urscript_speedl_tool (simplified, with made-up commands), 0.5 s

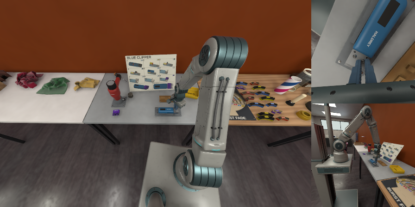R 161 688 461, 0 100 1, -58 -1 82, 7. Base. Camera 730, 0 81 59, 100 0 0

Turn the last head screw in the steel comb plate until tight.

speedl(in_tool([0.003, -0.007, 0.001, 0.00, -0.01, 1.26]), a=5)
rq_move(204)
set_base([0.000, 0.000, 0.000])
